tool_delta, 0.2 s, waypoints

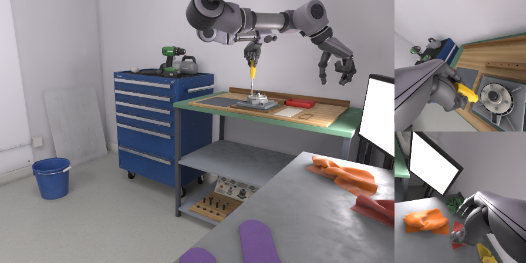R 441 124 1007, 0 100 0, 100 0 -3, 41, tips 15 19 124, 23 75 126, 5 75 125, -11 40 66, -27 38 59. L 321 141 1811, -4 100 -3, 28 -2 -96, 20, tips 15 -28 124, 22 -64 125, 5 -62 125, -12 -43 56, -28 -40 50. Base. Camera 1243, 0 29 96, 100 -1 0

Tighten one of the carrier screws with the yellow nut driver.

R500500500500500500501t500500500i500500500m500501500r500500500l500500500 L500499498500500457485t505463484i498522491m500515493r500500500l500500500 B500500500
